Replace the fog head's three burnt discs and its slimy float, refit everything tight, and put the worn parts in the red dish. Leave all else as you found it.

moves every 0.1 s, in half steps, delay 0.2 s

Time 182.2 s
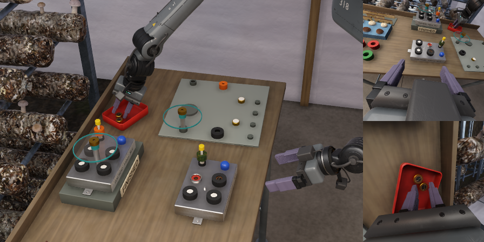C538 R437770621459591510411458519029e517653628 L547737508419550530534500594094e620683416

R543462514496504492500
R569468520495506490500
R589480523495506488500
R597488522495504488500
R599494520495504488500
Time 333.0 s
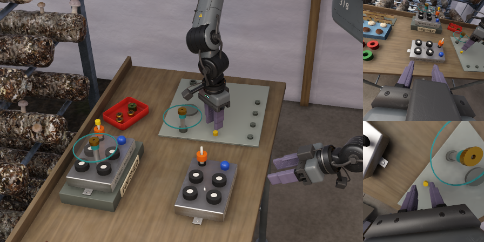C538 R515766592500600500442500582031e525643645 L547737508419550530535500594048e620683417

R498508498
R500506500
hold
R500500500
hold
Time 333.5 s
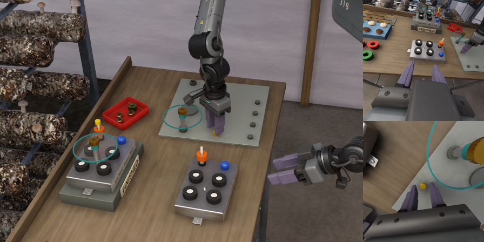C538 R515769593500600500442500582031e525644643 L547737508419550530535500594048e620683417

hold
R500512498
R500522496
R500522496
R500514500
hold
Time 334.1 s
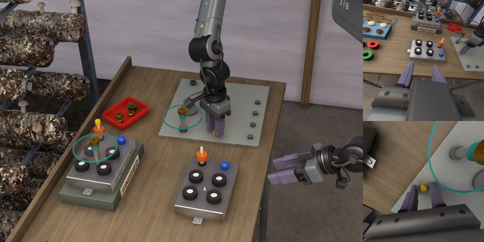C538 R515773592500600500442500582031e524646642 L547737508419550530535500594048e620683417

hold
R500500498500500500469
hold
hold
hold
hold
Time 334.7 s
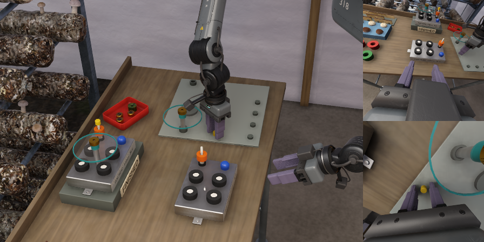C538 R515774592500600500442500582031e524647641 L547737508419550530535500594048e620683417

hold
hold
hold
R500490500
R500478498
R497460490500496500500
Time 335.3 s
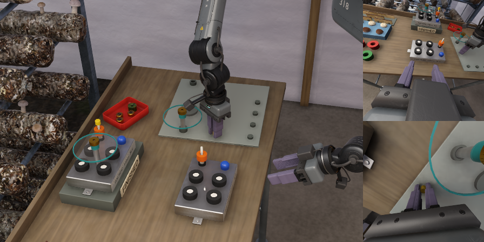C538 R515773592500600500442500582014e524646642 L547737508419550530535500594048e620683417

R493446476502494500500
R485440457502492500500
R482440439500490500500
R480444429500490500500
R480452425500492500500
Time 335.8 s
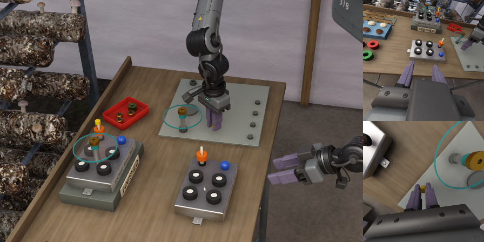C538 R513760585499600500438500579014e521642641 L547737508419550530535500594048e620683417

R479456421500492498500e457494442
R477460419500490500500
R475464419500490500500
R477472421500492500500
R482490435500492500500
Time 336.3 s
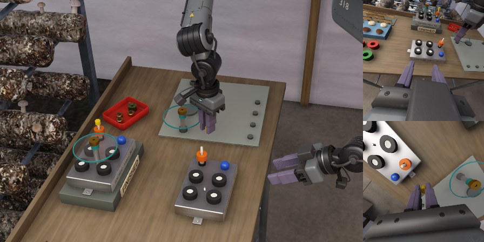C538 R507747564499600500431500573014e511640626 L547737508419550530534500594048e620683417

R487508453500492500500
R495518474500494500500
R498520492
R500514500
R500508502
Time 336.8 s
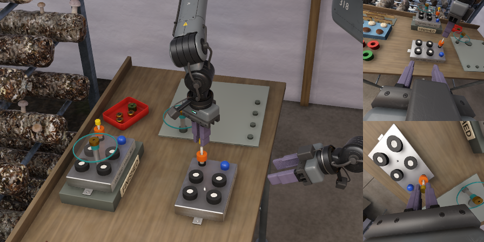C538 R504747550500600500427500568014e507643615 L547737508419550530534500594048e620683417

hold
hold
hold
R500508502
R500514502
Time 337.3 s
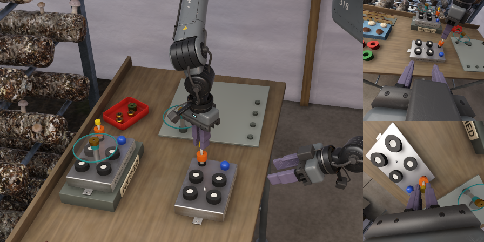C538 R504749551500600500427500568014e507643615 L547737508419550530535500594048e620683417

R500516500
R500512500
R500508500
hold
hold
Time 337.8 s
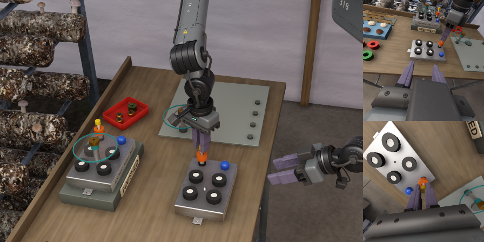C538 R503752551500600500427500568014e507645614 L547737508419550530535500594048e620683417

R500504500500500500510
R500504500500500500509
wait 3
R500500500
R500490500
R500474500
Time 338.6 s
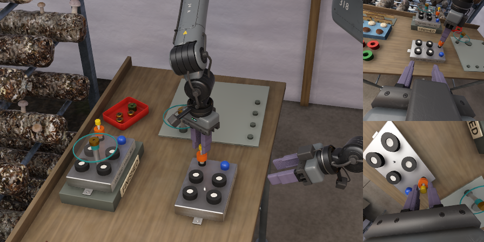C538 R504753551500600500427500568023e507645614 L547737508419550530535500594048e620683417

R500472500
R498484500
hold
hold
R500502500500500500476
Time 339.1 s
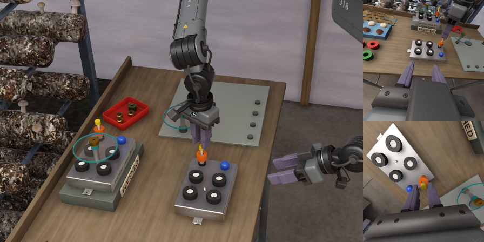C538 R503748551500600500427500568023e507643616 L547737508419550530535500594048e620683417

hold
hold
hold
hold
hold
R500502500
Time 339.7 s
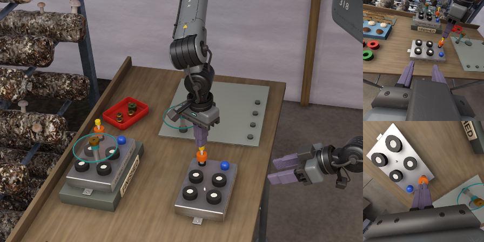C538 R503748551500600500427500568000e507643616 L547737508419550530535500594048e620683417

R500508500
R500514500
R502518500
R502522500
R502528500
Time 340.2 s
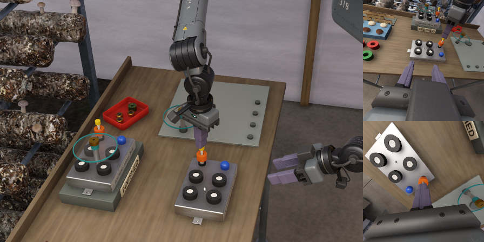C538 R503750551500600500427500568000e507644615 L547737508419550530535500594048e620683417

R504532502
R504532502
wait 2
R504524502
R504516502
R504504502e498496498
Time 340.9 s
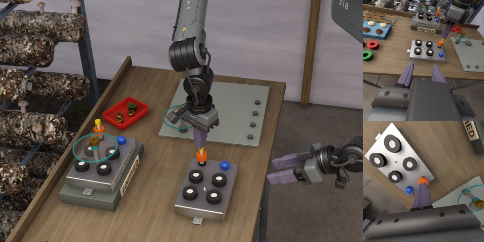C538 R503750551500600500427500568000e507644615 L547737509419550530535500594048e620683417

R500492506500500500540
R494474526500496500500
R483462553500492500500
R477472581500490500500
R472486598500488500500
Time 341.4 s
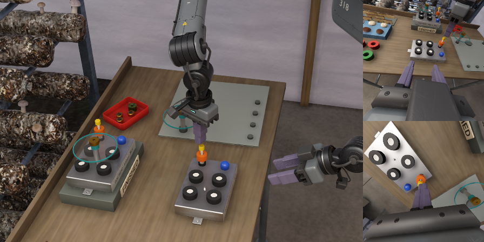C538 R502745557500600500425500566000e508640621 L547737508419550530535500594048e620683416

R472496606500488500500
R470502606500490500500 L500502500
R470508604500490500500
R472514600500488500500e539482552
R477528585500488500500e526492531
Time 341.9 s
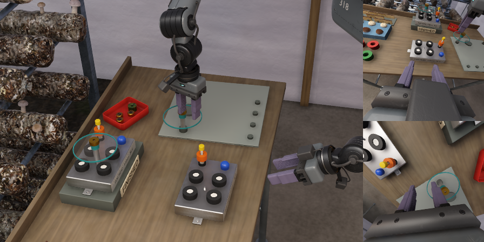C538 R494744585500600500418500557040e519634641 L547737508419550530535500594048e620683417

R482536565500490500500e515502515
R490530535
R497518510
R500510498
R500506498
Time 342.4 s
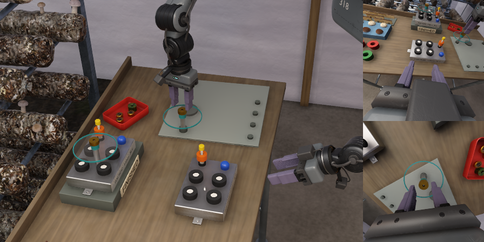C538 R490751599500600500414500552040e523633645 L547737508419550530535500594048e620683417

R500504500
hold
hold
hold
R500512500500498500500
R500524500
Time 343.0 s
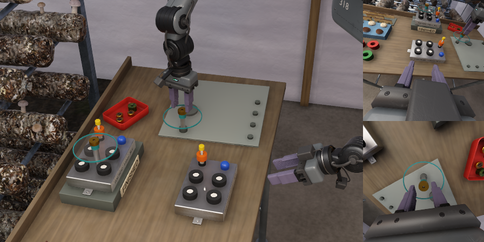C538 R490752599500600500414500552040e523634645 L547737508419550530535500594048e620683417

R500524500
R500516502
R500508500
hold
hold
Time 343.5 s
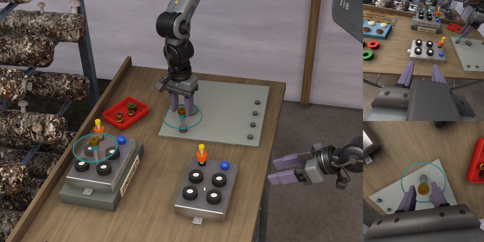C538 R490756599500600500414500551040e522636643 L547737508419550530535500594048e620683417

R500500500500500500460
hold
hold
hold
hold
hold
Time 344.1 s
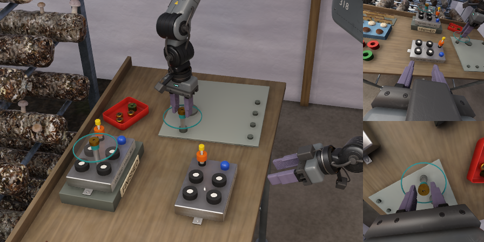C538 R490756599500600500414500551026e522636643 L547737508419550530535500594048e620683417

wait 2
R500494500
R500488500
R498480500
R498474496500498502500
R497460480500486500500
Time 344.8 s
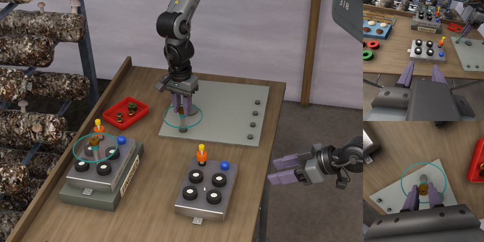C538 R490755599500600500414500551025e522635644 L547737508419550530535500594048e620683417

R495450456500472500500
R492454428500466500500
R493464410500466500500
R496470400500466500500e452496439
R500476400500466500500e452496431
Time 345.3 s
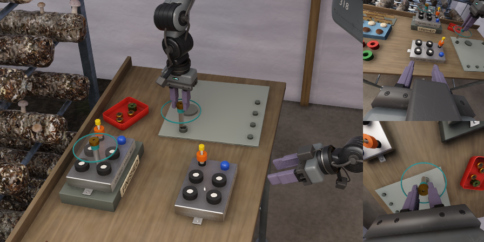C538 R488744588499600500405500532025e517632639 L547737508419550530535500594048e620683417

R506482399500466500500
R510484399500466500500
R518486401500466498500
R524488402500466498500
R531492404500466500500
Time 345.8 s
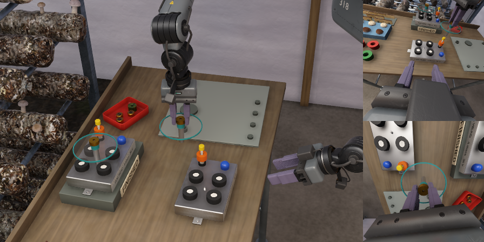C538 R490739560499600500400499500025e506633619 L547737508419550530534500594048e620683417

R537494404498466500500
R543500407498466500500
R543508411500466500500e487508413
R536524428500466500500e494512422
R525534448500470500500
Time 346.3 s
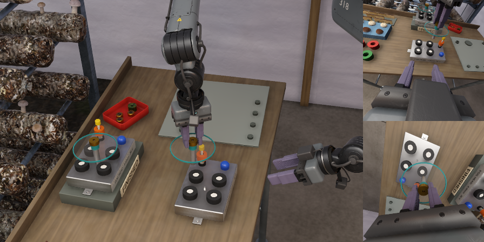C538 R500738534500600500405500468025e501635597 L547737508419550530534500594048e620683417

R515532477500482500500
R506522494
R498512502
R498506502
hold
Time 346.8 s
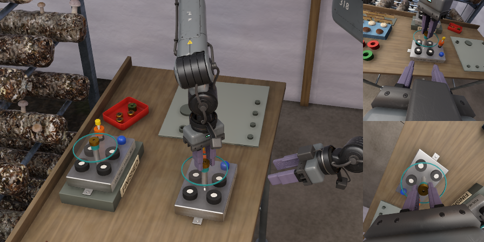C538 R505745525500600500413500451025e501639588 L547737508419550530535500594048e620683417

R500500500
hold
hold
R500506502
R500512502
R500514500
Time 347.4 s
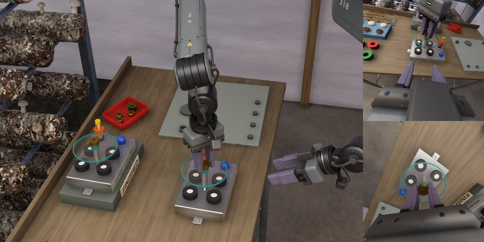C538 R505746525500600500413500451025e501639588 L547737508419550530535500594048e620683417

R500510500
R500506500
hold
hold
R500502502500542500500
R500502502500588500500
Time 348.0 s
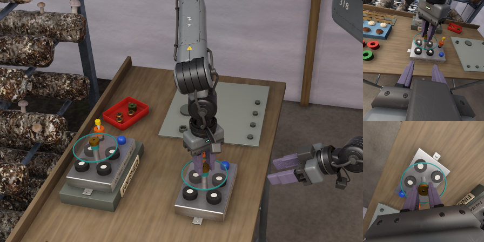C538 R505748525500600500413500451025e502641588 L547737508419550530535500594048e620683417

R500502502500604500500
R500502502500604500500
R502502502500604500500
R502502502500604500500
R502502502500606500500
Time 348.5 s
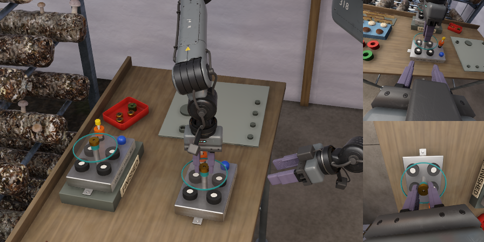C538 R505748525500600500405500530025e504648591 L547737508419550530535500594048e620683417

R502502502500604500500
R502502502500604500500
R502502502500604500500e502506500
R502502502500604500500e498498496
R502502500500604500500e498496496
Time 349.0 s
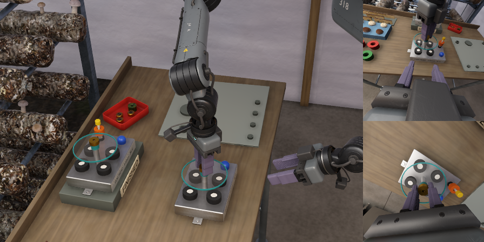C538 R505748525499600500473500596025e506653593 L547737508419550530535500594048e620683417

R502502500500606500500e500500498
R502502500500606500500e502504500
R502502500500604500500e500500500
R502500500500604500500e500500500
R502500500500604500500e500498500
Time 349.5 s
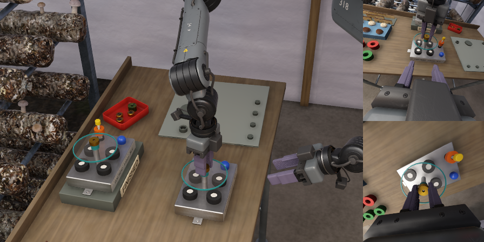C538 R505749525500600500566500575025e506653593 L547737508419550530535500594048e620683417

R502500500500604500500
R502500500500604500500e498496500
R502500500500604500500
R502500500500604500500e500500500
R502500500500604500500e500498502
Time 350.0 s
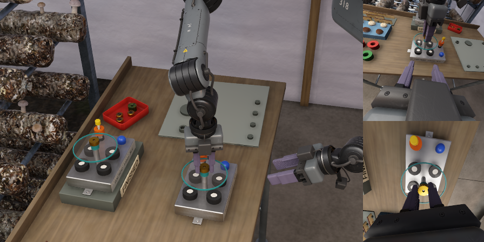C538 R505749525500600500599500486025e506653593 L547737508419550530535500594048e620683417

R500500500500604500500
R500500500500606500500
R500500500500604500500e508518508
R500502500500596500512
R500502500500560500500
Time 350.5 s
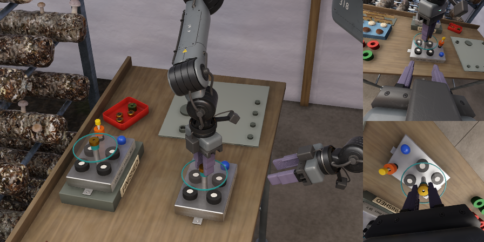C538 R505749525500600500542500409025e508656594 L547737508419550530535500594048e620683417

R500502500500522500500
hold
hold
hold
R500500500500492500500
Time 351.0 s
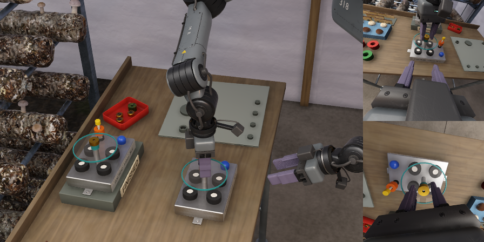C538 R505749525500600500506500400037e509658594 L547737508419550530535500594048e620683417

R500500500500456500500
R500498500500416500500
R500498500500398500500e488474495
R500500500500396500500
R500500500500396500500
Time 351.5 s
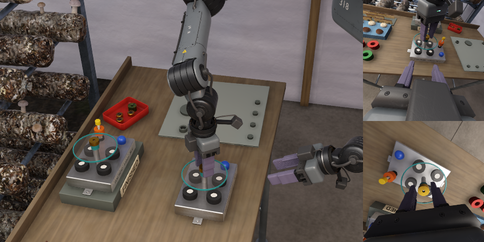C538 R505749525500600500556500417037e507655593 L547737508419550530535500594048e620683417

R500500500500394500500
R500500500500394500500e487474491
R500500500500396500500
R500500500500396500500
R500500500500396500500
